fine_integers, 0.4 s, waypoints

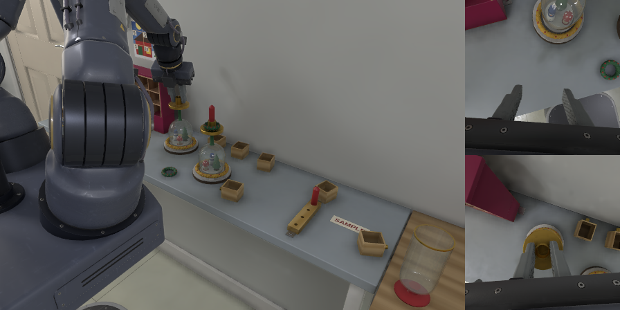R 545 127 167, 34 16 -93, 41 -91 0, 21. L 407 202 93, 31 -11 -94, -34 -94 0, 59. Base. Camera -190 -594 556, 71 50 -50, 59 -81 3
54546,12714,16718,-29390,-6317,-5746,2093,40747,20218,9288,29960,-5273,5037,5903,0,0,0

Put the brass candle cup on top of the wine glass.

54616,12689,16357,-29388,-6312,-5751,3594,40747,20225,9285,29967,-5276,5037,5903,1,-6,-2
